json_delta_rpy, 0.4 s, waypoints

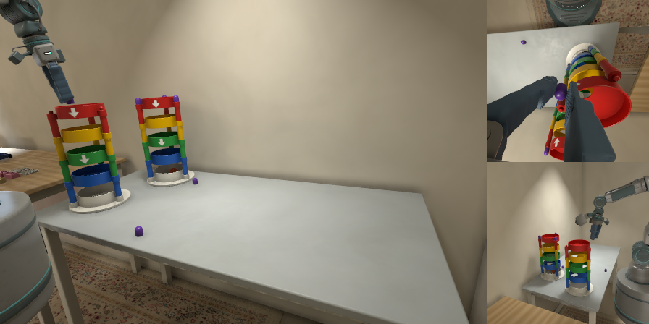R 346 -7 388, 19 -9 -98, 35 94 -1, 20. Base. Camera -182 -865 397, 86 43 -28, 43 -90 -6

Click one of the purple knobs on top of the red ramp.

{"arm": {"position": {"x": -5.4, "y": 95.8, "z": 14.1}, "rotation": {"roll": 1.0, "pitch": 0.2, "yaw": -0.5}, "grip": 0.01}}
